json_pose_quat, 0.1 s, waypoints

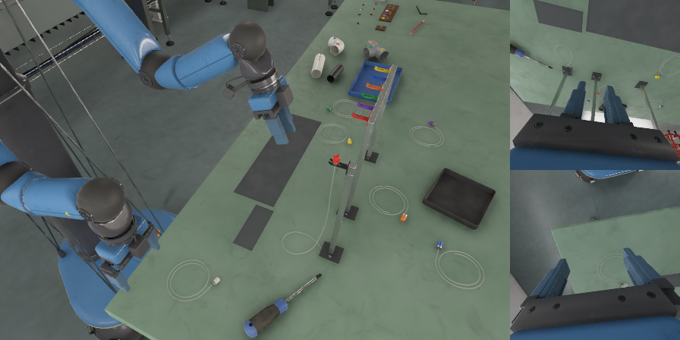R 503 -216 89, 0 0 -100, 0 100 0, 94. L 690 147 230, 38 -1 -92, 1 100 0, 34. Camera 902 -429 766, -31 61 -73, 91 42 -3
{"right": {"position": [0.503, -0.216, 0.089], "rotation": [0.000, 0.000, -1.000, 0.000], "gripper": 0.094}, "left": {"position": [0.690, 0.147, 0.230], "rotation": [0.195, 0.005, 0.981, -0.002], "gripper": 0.034}}

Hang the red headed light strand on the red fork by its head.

{"left": {"position": [0.730, 0.099, 0.275], "rotation": [0.261, 0.006, 0.965, -0.002]}}
